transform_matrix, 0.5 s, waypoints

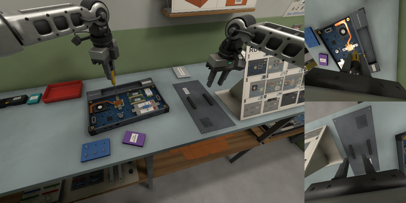R 532 -276 978, 0 0 -100, -17 98 0, 40. L 555 152 1012, 0 1 -100, 97 -25 -1, 21. Base. Camera 119 -2 1307, 69 -2 -72, -3 -100 0
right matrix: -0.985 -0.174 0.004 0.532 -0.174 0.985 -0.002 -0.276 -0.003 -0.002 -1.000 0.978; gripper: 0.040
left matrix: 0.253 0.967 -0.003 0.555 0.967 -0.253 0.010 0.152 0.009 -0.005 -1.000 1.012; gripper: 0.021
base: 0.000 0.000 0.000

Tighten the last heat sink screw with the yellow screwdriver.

right matrix: -0.985 -0.174 0.003 0.533 -0.174 0.985 -0.002 -0.276 -0.003 -0.002 -1.000 0.977
left matrix: 0.260 0.966 -0.003 0.554 0.965 -0.260 0.015 0.153 0.014 -0.007 -1.000 1.014; gripper: 0.000
